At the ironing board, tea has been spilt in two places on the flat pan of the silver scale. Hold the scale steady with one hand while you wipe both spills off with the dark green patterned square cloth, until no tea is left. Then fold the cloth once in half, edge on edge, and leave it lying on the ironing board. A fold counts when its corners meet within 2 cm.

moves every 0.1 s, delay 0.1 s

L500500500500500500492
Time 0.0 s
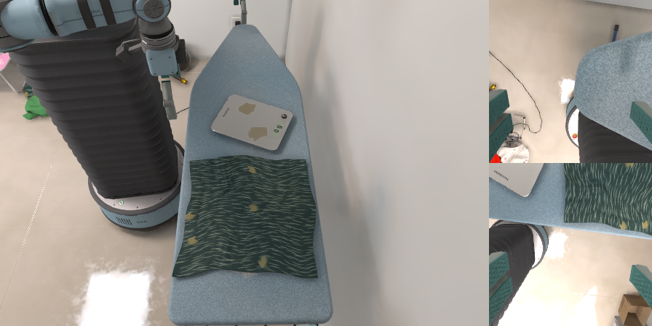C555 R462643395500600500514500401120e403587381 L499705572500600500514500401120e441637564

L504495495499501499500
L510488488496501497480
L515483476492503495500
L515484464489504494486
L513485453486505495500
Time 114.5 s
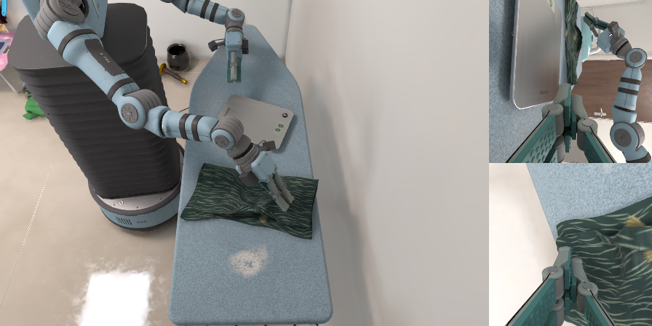C555 R528700359561569461440572535000e438664405 L494694467501522402496403478000e440658537

R500514501e499520498 L500514500e503513500
R500506500 L501506500e502504500
Le500500500
L499499501
hold
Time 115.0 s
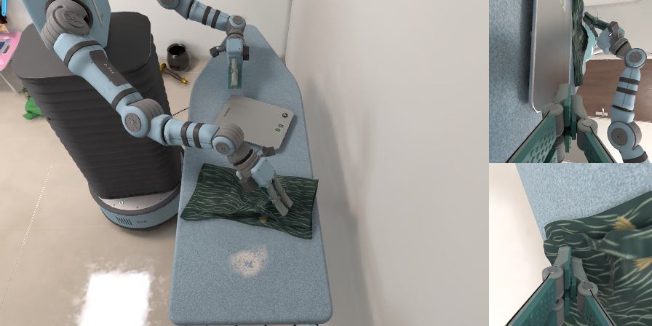C555 R528705359561569461440572535000e438672405 L495699467500522402496402478000e441664537

hold
R499507500
R499513500
R499514500
R500511500
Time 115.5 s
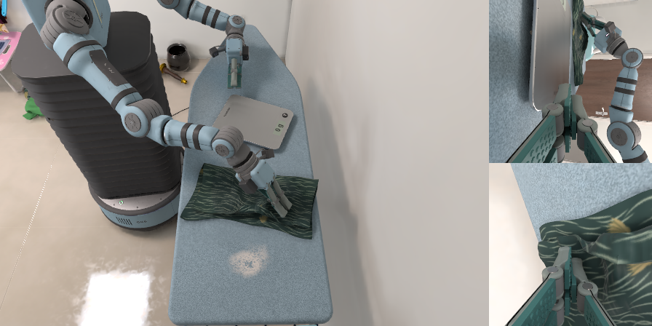C555 R528708359561569461440572535000e437672405 L494699467500522402496402478000e441663537

hold
hold
hold
R500502500
hold
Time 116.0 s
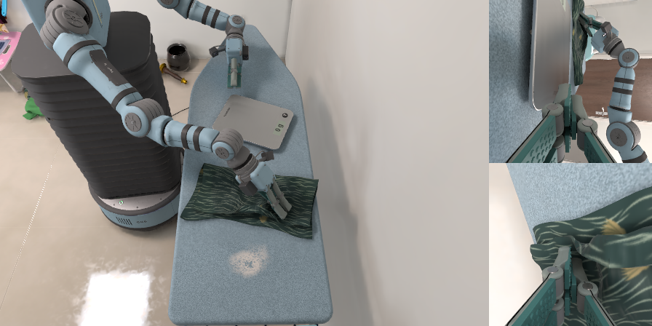C555 R528709359561569461441572535000e438673406 L494699467500522402496402478000e441663537

R499502500500499501500
R500503500
R500503498
R500502496500500500500
R501502492500500499500
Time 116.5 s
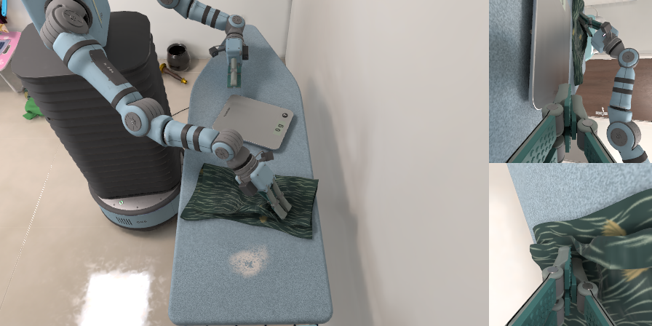C555 R528709359561569461440572535000e438672406 L494699468500522402496402478000e441663537

R502502490499500498500
R502502489498500498500
R501501489498500498500
R501501489499500498500
R501502489499500498500
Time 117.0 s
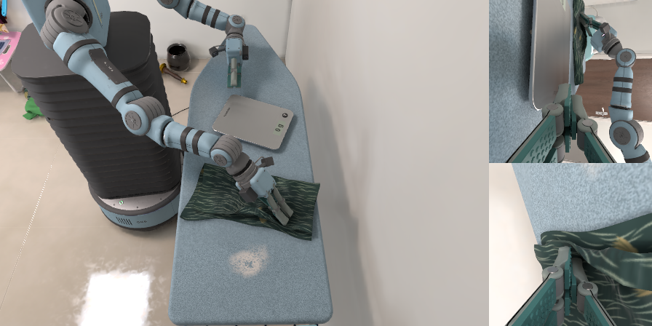C555 R528709355564566460443575533000e439671405 L494699468500522402496402478000e441663537

hold
R500501497499501500500
hold
hold
hold
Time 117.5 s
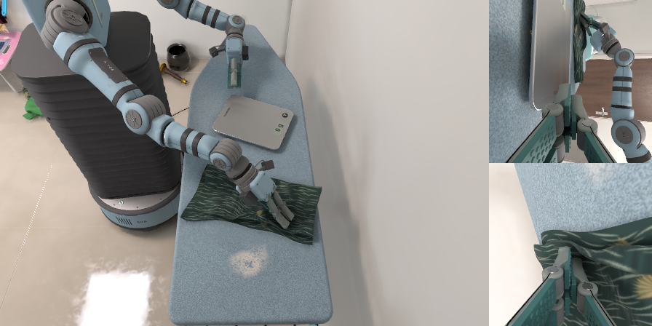C555 R529709353564565459444576533000e439669405 L494699467500522402496402478000e441663537

hold
hold
hold
hold
hold
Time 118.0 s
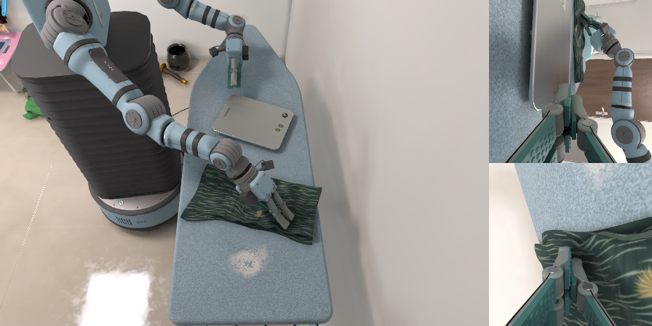C555 R529709353564565459444576532000e439669405 L494699467500522402496402478000e441663537

R500501498
R500501497499500500500
R500501496499500499500
R500500496
R499500494499500499500
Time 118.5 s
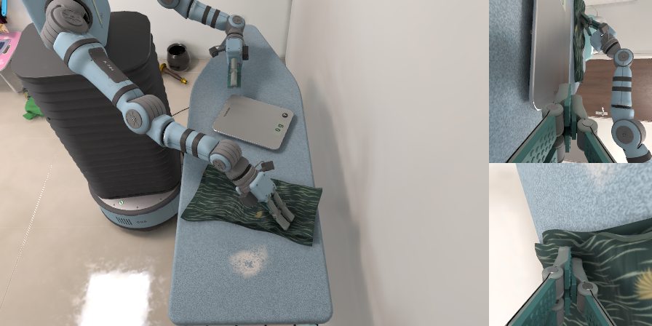C555 R529709352565564459445577532000e439669405 L494699468500522402496402478000e441663537

R498501492499500498500
R498501491499500498500
R498500491498500498500
R499500493
R499500495
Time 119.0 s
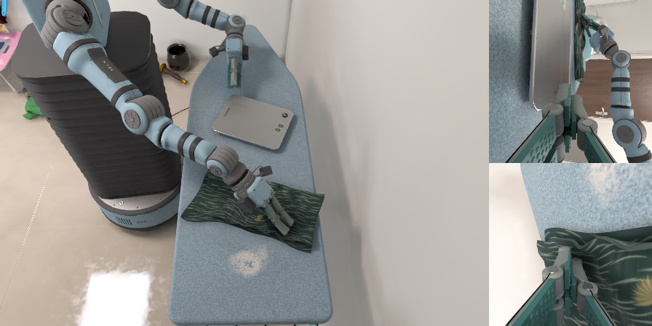C555 R528709348567561457447579530000e439668404 L494699467500522402496402478000e441663537

R500500497
hold
hold
R500499500
R499491501500500499500
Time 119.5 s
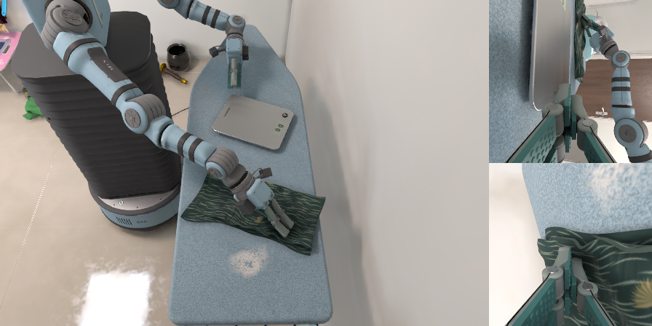C555 R528709347567561457447579530000e440667404 L494699467500522402496402478000e441663537

R497482502
R494476505500499502500
R490473508500498505500
R485472512501496510500
R480474515501493514500
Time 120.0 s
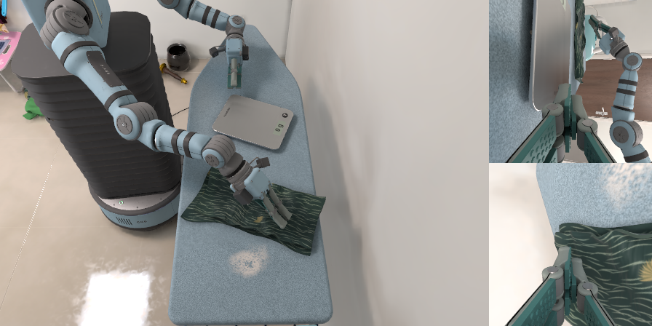C555 R525699349565563458443577529000e435670400 L494699467500522402496402478000e441663537

R480477515501493515500 L500500500
R483481513501494513500
R490488508501496508500
R496496503501498504500
hold
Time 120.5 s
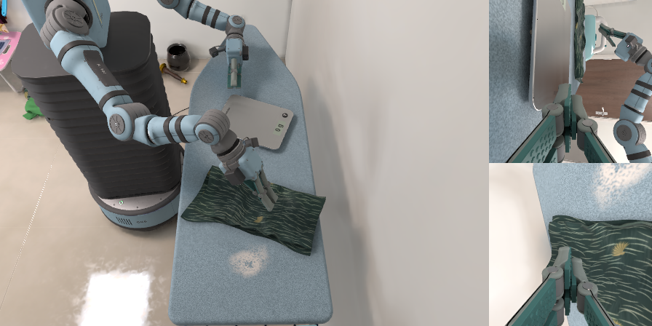C555 R517690355555575464427564523000e432666397 L494699467500522402496402478000e441663537

hold
R510501508500500497500
R521503515500501493500
R530505520500501491500
R532506522500501490500
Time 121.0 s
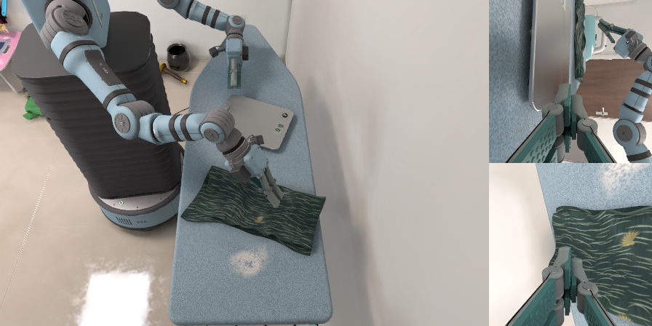C555 R523691359559573464431568524000e435667399 L494699467500522402496403478000e441663537

R532507523500501489500
R529509520500501489500
R522512514
R515516508500500496500
R509519504
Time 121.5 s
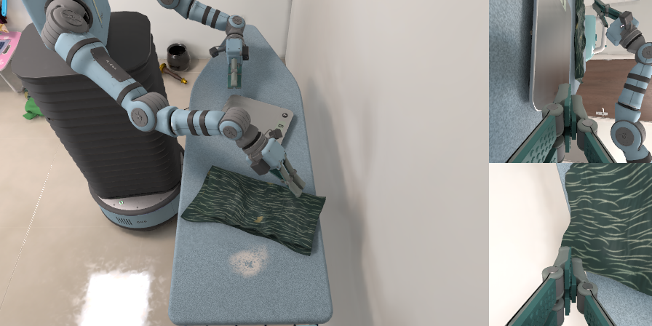C555 R537696368568564464441577526000e441670409 L494699467500522402496403478000e441663537

R505521501
R502518499
R500515498
R498512496
R498509495
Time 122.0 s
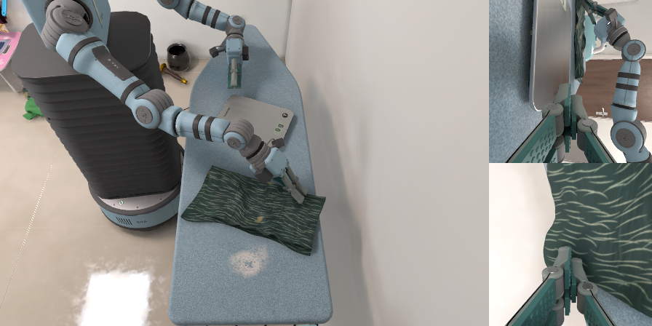C555 R539706368569563464442577525000e443671412 L494699467500522402496403478000e440664537

R498505494
R498503495
R498501496
hold
R500500500
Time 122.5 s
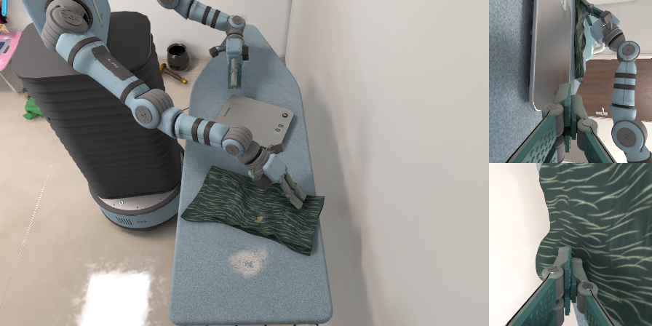C555 R538708366569563464442578525000e443670411 L494699467500522402496402478000e440664537

hold
hold
hold
R497490501
R494480502
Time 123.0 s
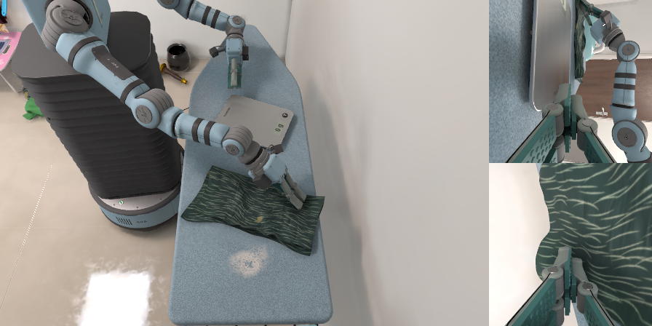C555 R538708366569563464442577525000e444670411 L494699467500522402496402478000e440664537

R490474503
R486474503499499501510
R479479503498495507509
R473485502497492512516
R469490501496490515500
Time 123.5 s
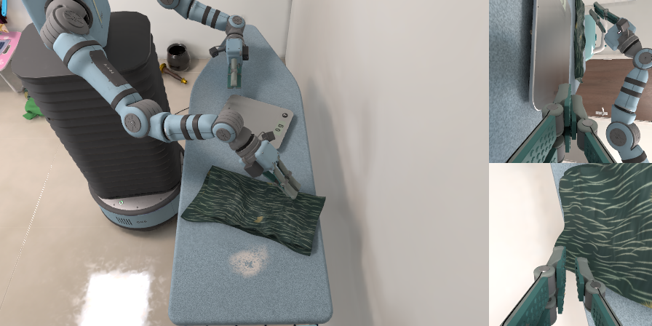C555 R530696367566566465437575521008e437673405 L494699467500522402496402478000e440664537

R466492500496489516516
R464493500496489516500
R464494501496489516507
R465494501496489516500
R464494501496489517508
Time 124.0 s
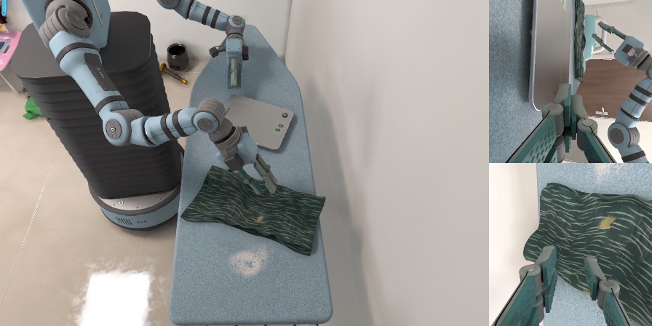C555 R513692368554579470417556501031e429671396 L494699467500522402496402478000e440664537

R465494501496490517500
R466496501496490517506
R467499501498488516500
R468502500500486514506
R469503499502485513500
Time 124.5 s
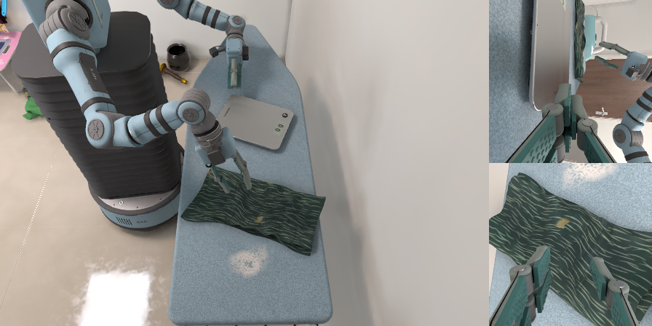C555 R496690368537589473407532480047e422665389 L494699467500522402496402478000e440664537

R470504499503485514505
R471505500503486514500
R472506500502486513506
R471506500502485513500
R471505500502485513504
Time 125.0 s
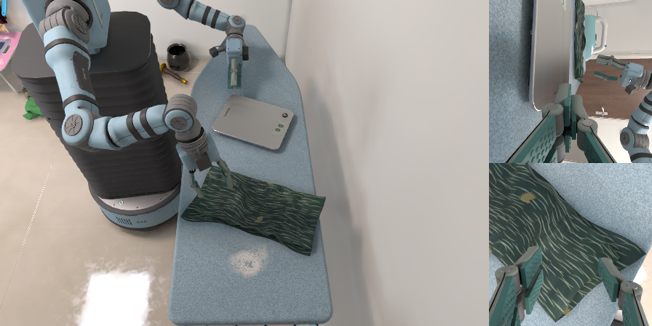C555 R482693367522596483411512457062e413657382 L494699467500522402496402478000e440664537

R473505500502487512500
R477504500502489510500
R486502500502493507500
hold
hold
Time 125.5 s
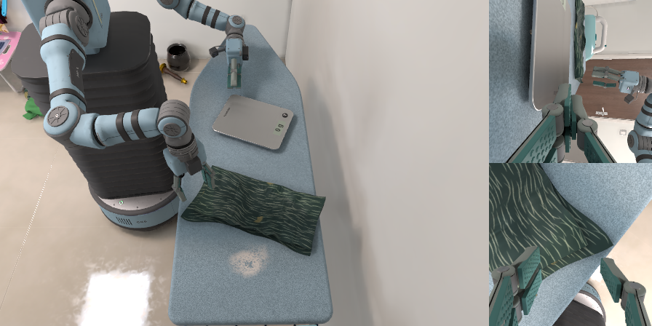C555 R472695367509599489419500441066e408650379 L494699467500522402496402478000e440664537

hold
hold
hold
R499500501
R499500501
